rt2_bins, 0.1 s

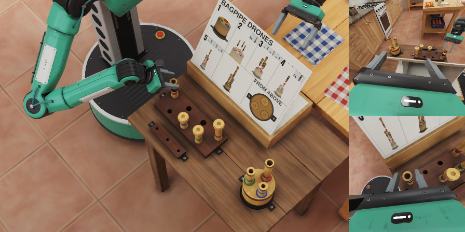R 431 -135 132, 30 65 -70, 91 -42 0, 44. L 692 154 380, 18 -89 -42, -96 -8 -25, 110. Camera 1273 -771 1952, -36 27 -89, 68 74 -5

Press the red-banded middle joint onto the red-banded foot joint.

0 128 129 123 128 128 128 154 128 128 128 128 128 128 0
